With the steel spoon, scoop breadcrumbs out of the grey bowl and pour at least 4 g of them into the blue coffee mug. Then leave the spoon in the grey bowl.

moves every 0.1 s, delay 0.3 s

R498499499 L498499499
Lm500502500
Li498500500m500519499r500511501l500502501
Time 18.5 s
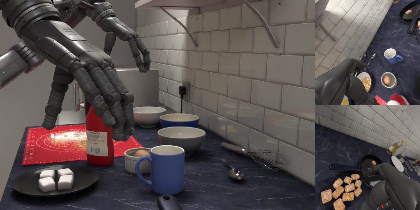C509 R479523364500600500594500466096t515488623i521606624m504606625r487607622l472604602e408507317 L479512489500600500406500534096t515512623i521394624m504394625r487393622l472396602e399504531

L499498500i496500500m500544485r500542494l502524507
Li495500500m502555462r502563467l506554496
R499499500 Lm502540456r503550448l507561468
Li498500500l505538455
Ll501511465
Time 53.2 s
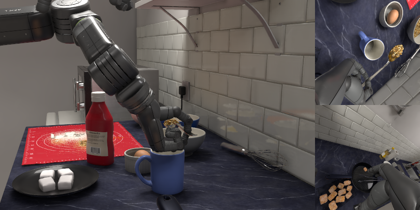C509 R479484364500600500594500466096t515488623i521606624m504606625r487607622l472604602e398458322 L519544425594521528525404488000t519461606i519449607m506455563r490457556l478458551e450481467

L494503482
L496502488
L497500494500501500500
hold
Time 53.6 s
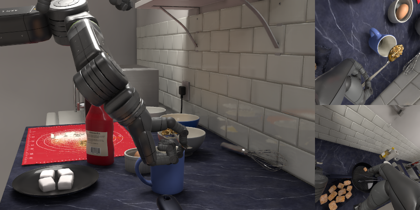C509 R479484364500600500594500466096t515488623i521606624m504606625r487607622l472604602e398458322 L517546414595521523525404486000t519461606i519449607m506455563r490457556l478458551e450483460

hold
hold
hold
L499499500
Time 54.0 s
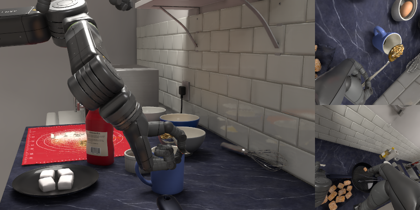C509 R479484364500600500594500466096t515488623i521606624m504606625r487607622l472604602e398458322 L516547412595521522525404486000t519461606i519449607m506455563r490457556l478458551e450483459

hold
L499499501
L499499501
hold
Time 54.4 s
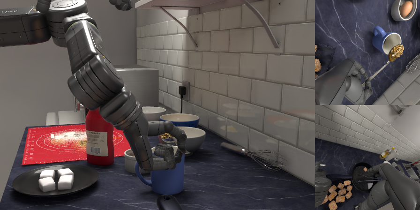C509 R479484364500600500594500466096t515488623i521606624m504606625r487607622l472604602e398458322 L516547412595521522525404486000t519461606i519449607m506455563r490457556l478458551e450483459

hold
L499497499498500499500
L499495499494499498500
L499491500489499497500
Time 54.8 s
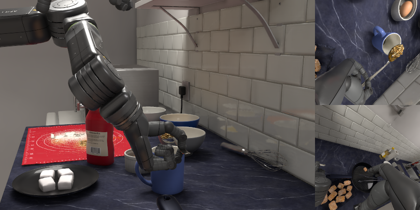C509 R479484364500600500594500466096t515488623i521606624m504606625r487607622l472604602e398458322 L516547412595521522525404486000t519461606i519449607m506455563r490457556l478458551e450484460

L498489501486500497500
L498486503483500496500
L498484504480499496500t502481485i502511495
L498483507479499496500
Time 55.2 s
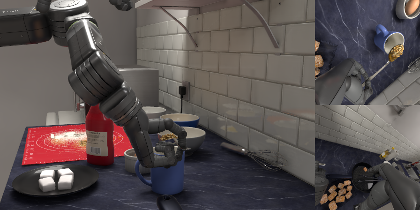C509 R479484364500600500594500466096t515488623i521606624m504606625r487607622l472604602e398458322 L516545412596521520522402499000t519461606i519449607m506455563r490457556l478458551e450483465

L498482509479499496500
L498482511480499496500
L498483512480499496500e490499534
L497484513480499495500e488503536
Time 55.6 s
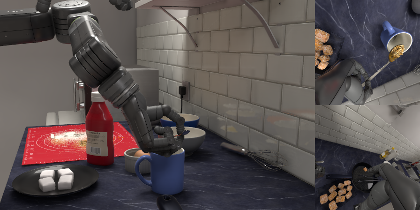C509 R479484364500600500594500466096t515488623i521606624m504606625r487607622l472604602e398458322 L516539414597521515516405526000t519461606i519449607m506455563r490457556l478458551e448482479

L497484514480499495500e486506537
L497485516480498495500e485510536
L497486518480498496500e483510535
L496487519480498495500e482510533
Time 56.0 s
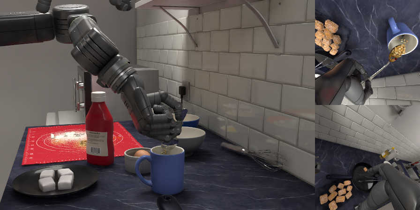C509 R479484364500600500594500466096t515488623i521606624m504606625r487607622l472604602e398458322 L516532420598518511509417555000t519461606i519449607m506455563r490457556l478458551e443483493

L495489520479498495500
L494488520480498495500
L494490521480498495500
L494491521480498494500
